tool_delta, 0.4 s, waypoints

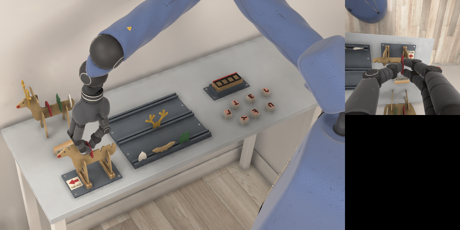R -181 1266 1151, -9 99 -6, -85 -11 -52, 0, tips 0 -10 176, 15 10 178, -15 10 178. Camera 1416, 4 70 71, 100 -5 0

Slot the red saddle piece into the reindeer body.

R500498518500500500500t500526486i500480490m500479489
